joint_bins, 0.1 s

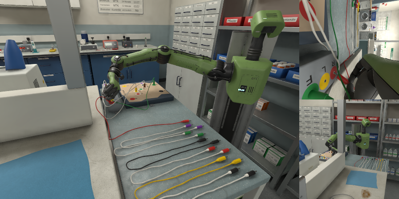R joints -28 109 48 55 37, 523 -670 77, 67 -39 -63, 49 87 -2, 0, tips 17 41 106, 19 57 107, 7 45 63, -11 43 56. Torso joints 467. Base. Camera 1058 -207 411, -83 -34 -45, -38 93 1

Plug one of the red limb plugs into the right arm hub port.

129 127 126 135 126 0 128 128 128 128 128 128 128 128 128 128 128 128 128 128 128 128
